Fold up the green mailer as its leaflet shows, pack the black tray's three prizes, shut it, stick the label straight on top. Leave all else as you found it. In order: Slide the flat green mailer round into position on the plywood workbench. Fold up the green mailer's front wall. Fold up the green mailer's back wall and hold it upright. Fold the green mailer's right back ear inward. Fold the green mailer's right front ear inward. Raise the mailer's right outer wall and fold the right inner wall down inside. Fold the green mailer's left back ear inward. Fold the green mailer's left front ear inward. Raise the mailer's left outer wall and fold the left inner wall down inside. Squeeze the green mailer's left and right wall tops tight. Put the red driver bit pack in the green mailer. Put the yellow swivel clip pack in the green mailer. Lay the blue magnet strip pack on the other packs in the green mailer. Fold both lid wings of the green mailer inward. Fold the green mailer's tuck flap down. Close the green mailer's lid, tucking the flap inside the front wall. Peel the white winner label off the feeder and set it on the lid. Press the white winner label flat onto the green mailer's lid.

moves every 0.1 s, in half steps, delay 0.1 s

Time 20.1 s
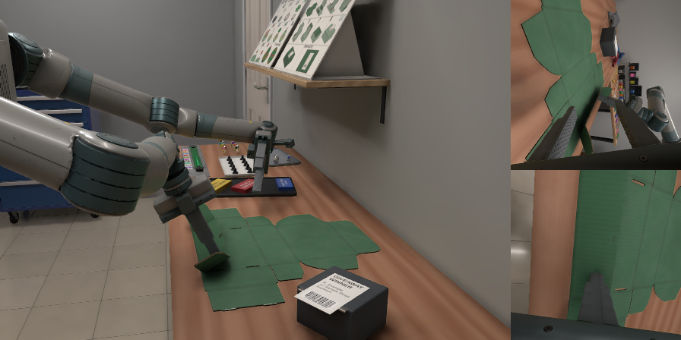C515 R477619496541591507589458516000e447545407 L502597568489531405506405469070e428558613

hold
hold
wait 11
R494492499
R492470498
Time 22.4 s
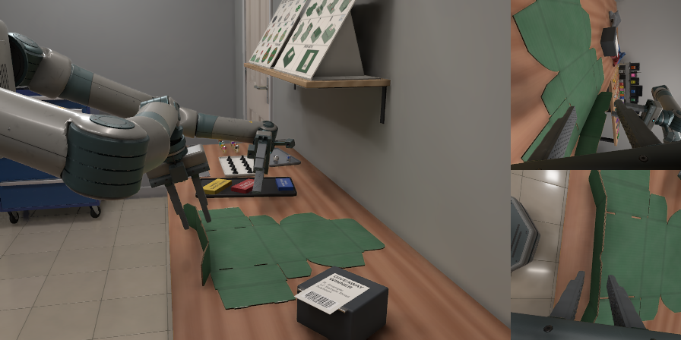C515 R465602506519596522596477516040e448539406 L502597568489531406506405468070e428558613

R471570615524492534500
R482582580
R491570546
R495552522
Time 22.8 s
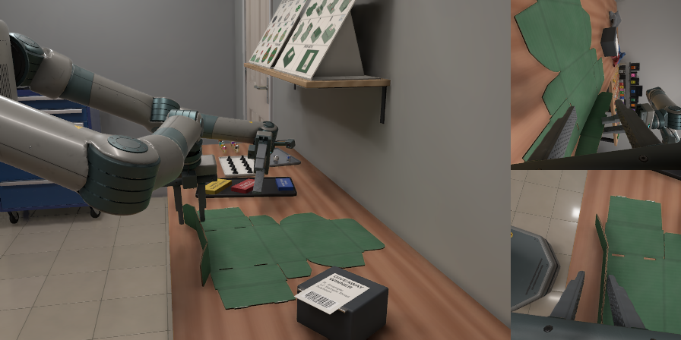C515 R460611526497593535598496519040e448549418 L502598568489531406506405468070e428558613

R498528508
R501512502502500499460
R499504498
hold
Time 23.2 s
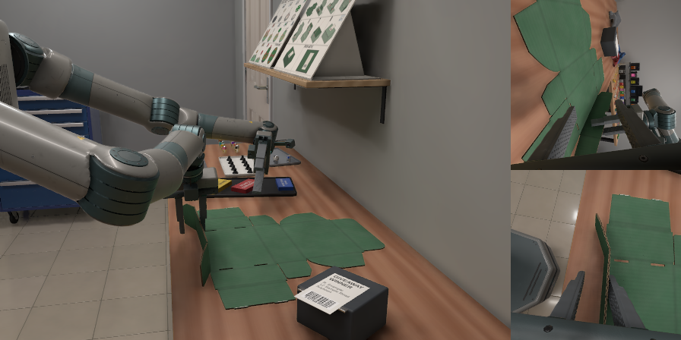C515 R460618529496593537598497519039e447554421 L502598568489531406506405468070e428558613

hold
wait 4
L497496495
L496496493
hold
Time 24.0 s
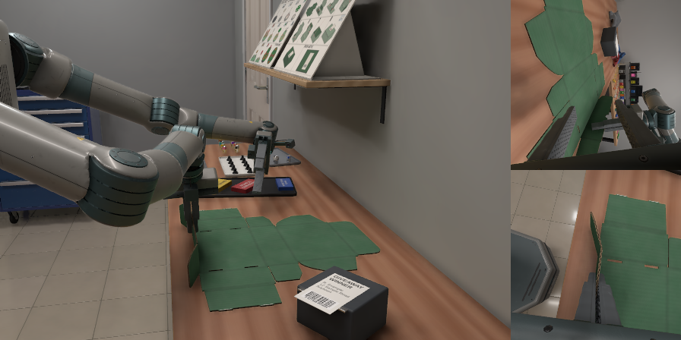C515 R460618529496593537598496519003e447554420 L502598568489531406506405468070e428558613

hold
hold
R498492497506500501500 L499496498
R498482494511500503500e497498476
